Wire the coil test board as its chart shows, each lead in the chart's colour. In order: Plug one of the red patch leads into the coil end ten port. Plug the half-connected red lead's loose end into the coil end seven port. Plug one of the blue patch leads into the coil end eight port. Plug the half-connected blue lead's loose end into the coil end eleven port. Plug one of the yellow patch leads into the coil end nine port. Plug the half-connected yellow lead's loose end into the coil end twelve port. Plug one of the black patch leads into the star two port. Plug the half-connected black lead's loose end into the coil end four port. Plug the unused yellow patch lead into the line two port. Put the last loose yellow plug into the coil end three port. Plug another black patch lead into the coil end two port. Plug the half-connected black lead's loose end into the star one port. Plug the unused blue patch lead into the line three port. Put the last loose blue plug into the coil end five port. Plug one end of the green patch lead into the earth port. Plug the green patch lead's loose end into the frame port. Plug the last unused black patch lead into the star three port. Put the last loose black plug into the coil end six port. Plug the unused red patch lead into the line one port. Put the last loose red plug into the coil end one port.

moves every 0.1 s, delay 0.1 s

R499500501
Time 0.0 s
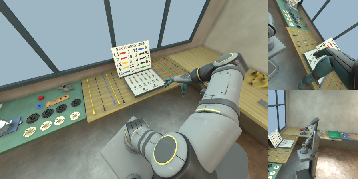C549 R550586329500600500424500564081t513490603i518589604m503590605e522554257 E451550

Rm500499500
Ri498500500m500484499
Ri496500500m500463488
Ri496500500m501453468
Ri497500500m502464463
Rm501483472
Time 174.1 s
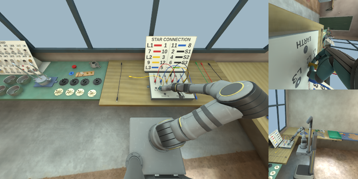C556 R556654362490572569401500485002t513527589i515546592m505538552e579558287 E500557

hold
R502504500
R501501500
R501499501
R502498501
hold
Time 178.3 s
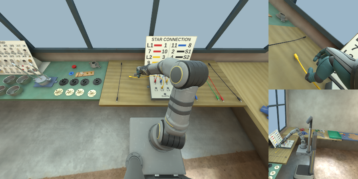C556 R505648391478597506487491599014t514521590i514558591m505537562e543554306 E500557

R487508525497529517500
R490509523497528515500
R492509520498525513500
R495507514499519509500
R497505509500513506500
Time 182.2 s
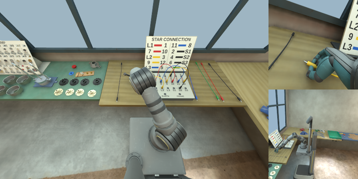C556 R490665398457588520542500591003t515526591i515547592m505537562e508568310 E500557

Rt501509496i502492494m500500497
Rt501510495i502491494
Rt501511496i501490495m500500497
R501499500i501490495
R501496500m500500497
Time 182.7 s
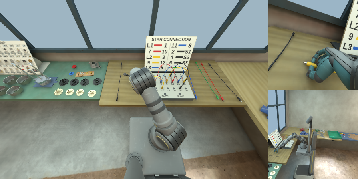C556 R490665398457588520542500591002t514527590i519546592m505537559e508568310 E500557

R501492500t502511495i499490494
R501490500
R501489500m500500498
hold
R501496500
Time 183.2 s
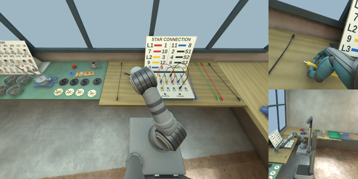C556 R490662398457588520542500591001t514527590i515546592m505537556e509567309 E500557

Rm500500498
hold
hold
R501503500
R501506500
R501509500
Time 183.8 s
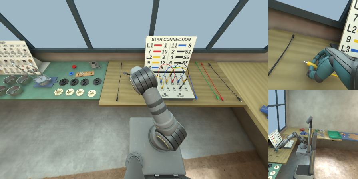C556 R490662398457588520542500591001t514527590i516546592m505537553e509566309 E500557

R501509500
hold
hold
hold
Rt502509496i502491495m500501499
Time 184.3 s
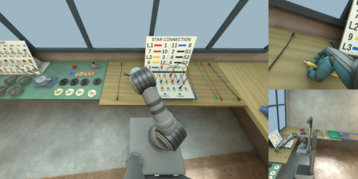C556 R490665398457588520542500591001t514527590i516546592m505537553e508568310 E500557

Rt501504498i501496498
Rt500499500i499500500m500499500
Ri499501500m500499501
Rt500498500i499502500
Rt500498500i500503500
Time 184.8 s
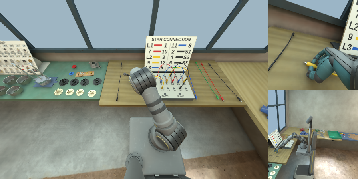C556 R490665398457588520542500591003t514526591i515548592m505536553e508568310 E500557

Rt499495500i499505499
Rt499491501i498512499m500500504
Rt499493500m500500505
Rt500497500m500501506
Ri500503500m500500505
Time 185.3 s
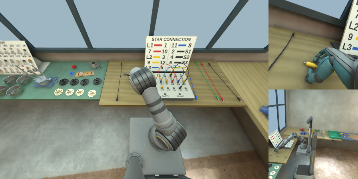C556 R490665398457588520542500591018t514517591i514559591m505536557e508568310 E500557

Ri500501500m500500504
hold
hold
hold
hold
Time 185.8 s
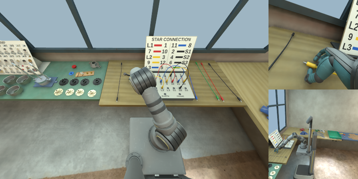C556 R490665398457588520542500591018t514518591i514561591m505537562e508568310 E500557

hold
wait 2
R501498500
R502496499
R503492497
R504489495
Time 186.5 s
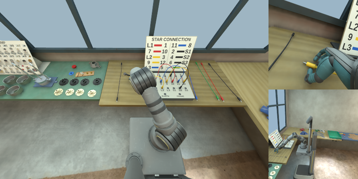C556 R490664398457588520542500591018t514518591i514561591m505537562e508568310 E500557

R504489495
R503491496
hold
R501497499
hold
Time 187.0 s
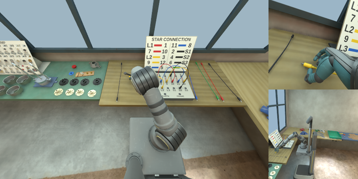C556 R491661396457588520542500591018t514518591i514561591m505537562e510564307 E500557

hold
hold
hold
hold
hold
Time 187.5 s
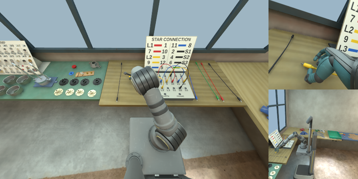C556 R491660396457588520542500591018t514518591i514561591m505537562e510564307 E500557

R498507504500499502500t500504500i500497500
R495514507501498503500t501505500i501495500
R496516507
R498512504i501495500
R500506501t500502500i500495500
